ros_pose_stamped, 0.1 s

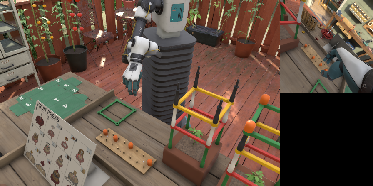R 489 -410 277, 3 -1 -100, 78 -62 3, 31, tips 15 24 125, 24 70 126, 6 70 125, -10 40 66, -21 39 59. Base. Camera 1276 -650 869, -76 26 -59, 32 95 0
pose: {position: {x: 0.4889, y: -0.4097, z: 0.2772}, orientation: {x: 0.900, y: 0.436, z: 0.012, w: 0.010}}
gripper: {position: 0.0308}
thumb: {thumb_x: 0.0145, thumb_y: 0.0240, thumb_z: 0.1247}
index: {index_x: 0.0238, index_y: 0.0698, index_z: 0.1256}
middle: {middle_x: 0.0058, middle_y: 0.0699, middle_z: 0.1252}
ring: {ring_x: -0.0100, ring_y: 0.0401, ring_z: 0.0660}
little: {little_x: -0.0211, little_y: 0.0391, little_z: 0.0592}
base: {forward: 0.0000, left: 0.0000, turn_left: 0.000}

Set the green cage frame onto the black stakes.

pose: {position: {x: 0.4426, y: -0.4166, z: 0.2374}, orientation: {x: 0.916, y: 0.401, z: 0.008, w: 0.006}}
gripper: {position: 0.0306}
thumb: {thumb_x: 0.0146, thumb_y: 0.0232, thumb_z: 0.1246}
index: {index_x: 0.0238, index_y: 0.0697, index_z: 0.1256}
middle: {middle_x: 0.0058, middle_y: 0.0698, middle_z: 0.1252}
ring: {ring_x: -0.0101, ring_y: 0.0399, ring_z: 0.0651}
little: {little_x: -0.0207, little_y: 0.0391, little_z: 0.0594}
base: {forward: 0.0002, left: 0.0001, turn_left: 0.000}
